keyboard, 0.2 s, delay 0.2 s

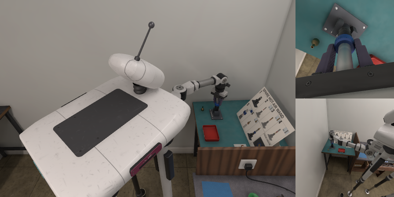R 441 1024 1175, -1 100 -1, 66 0 -75, 39. Base. Camera 1154, -7 62 78, 99 11 0

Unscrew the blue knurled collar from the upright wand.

> d1 q26 x38
